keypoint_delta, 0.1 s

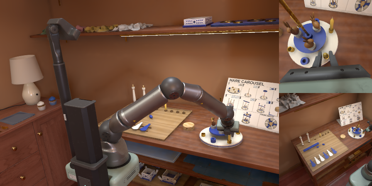R 435 740 1335, 25 82 52, 90 0 -43, 24. Camera 1594, -3 32 95, 100 10 0

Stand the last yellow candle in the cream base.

R497499493500500500500500500
